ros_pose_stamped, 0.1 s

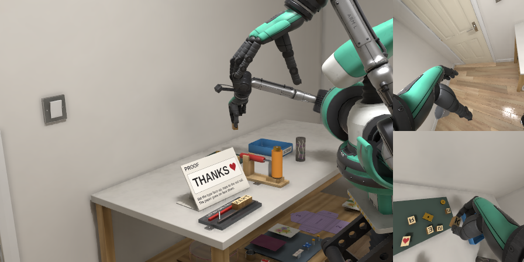R 404 -636 179, 0 -1 -100, 21 -98 1, 11, tips 15 29 124, 15 64 125, 7 45 63, -10 43 56, -22 42 51. L 379 356 510, 1 0 -100, -100 0 -1, 96, tips 15 12 123, 21 -106 124, 4 -106 125, -13 -107 122, -28 -104 102. Base. Camera 479 1275 652, 4 -97 -25, -100 -3 -4
right_pose: {position: {x: 0.4040, y: -0.6361, z: 0.1786}, orientation: {x: 0.994, y: 0.107, z: 0.002, w: 0.006}}
right_gripper: {position: 0.0109}
right_thumb: {thumb_x: 0.0150, thumb_y: 0.0290, thumb_z: 0.1243}
right_index: {index_x: 0.0150, index_y: 0.0644, index_z: 0.1253}
right_middle: {middle_x: 0.0068, middle_y: 0.0453, middle_z: 0.0625}
right_ring: {ring_x: -0.0102, ring_y: 0.0431, ring_z: 0.0557}
right_little: {little_x: -0.0218, little_y: 0.0419, little_z: 0.0506}
left_pose: {position: {x: 0.3787, y: 0.3562, z: 0.5105}, orientation: {x: -0.707, y: 0.708, z: -0.001, w: 0.003}}
left_gripper: {position: 0.0960}
left_thumb: {thumb_x: 0.0151, thumb_y: 0.0120, thumb_z: 0.1231}
left_index: {index_x: 0.0211, index_y: -0.1057, index_z: 0.1242}
left_middle: {middle_x: 0.0040, middle_y: -0.1062, middle_z: 0.1253}
left_ring: {ring_x: -0.0125, ring_y: -0.1069, ring_z: 0.1215}
left_little: {little_x: -0.0281, little_y: -0.1044, little_z: 0.1022}
base: {forward: 0.0000, left: 0.0000, turn_left: 0.000}

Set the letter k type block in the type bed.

right_pose: {position: {x: 0.4205, y: -0.5721, z: 0.2012}, orientation: {x: 0.976, y: 0.218, z: 0.001, w: 0.005}}
right_gripper: {position: 0.0000}
right_thumb: {thumb_x: 0.0163, thumb_y: 0.0460, thumb_z: 0.1193}
right_index: {index_x: 0.0175, index_y: 0.0478, index_z: 0.1202}
right_middle: {middle_x: 0.0068, middle_y: 0.0450, middle_z: 0.0627}
right_ring: {ring_x: -0.0105, ring_y: 0.0426, ring_z: 0.0558}
right_little: {little_x: -0.0212, little_y: 0.0414, little_z: 0.0511}
left_pose: {position: {x: 0.3786, y: 0.3560, z: 0.5106}, orientation: {x: -0.707, y: 0.708, z: -0.002, w: 0.003}}
